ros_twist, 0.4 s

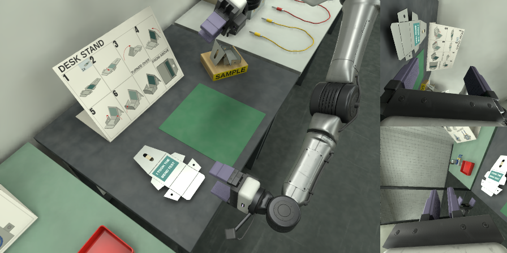R 500 150 399, 95 25 -21, -10 -41 -91, 19. L 629 392 150, 38 -92 -12, 5 -11 99, 94. Camera 842 590 779, -32 -49 -81, -83 55 0

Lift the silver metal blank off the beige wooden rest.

right_twist: {linear: {x: 0.000, y: 0.000, z: -0.088}, angular: {x: 0.00, y: 0.00, z: 0.00}}
right_gripper: {position: 0.019}
left_twist: {linear: {x: 0.001, y: 0.000, z: -0.088}, angular: {x: 0.00, y: 0.00, z: 0.00}}
left_gripper: {position: 0.094}
